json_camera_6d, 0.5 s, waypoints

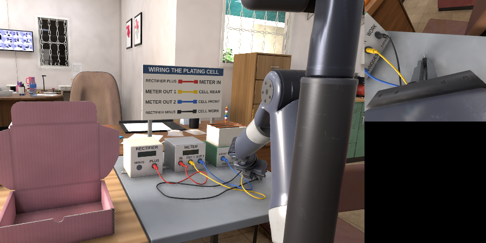R 293 212 1032, 45 54 71, 78 14 -61, 12. Base. Camera 396, 3 -98 -18
{"arm": {"position": [0.293, 0.212, 1.032], "rotation": [0.425, -0.830, 0.361, 0.783, 0.137, -0.607], "gripper": 0.012}, "base": [0.000, 0.000, 0.000]}

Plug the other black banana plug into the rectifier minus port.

{"arm": {"position": [0.300, 0.203, 1.016], "rotation": [0.433, -0.825, 0.363, 0.782, 0.143, -0.607], "gripper": 0.000}, "base": [0.000, 0.000, 0.000]}
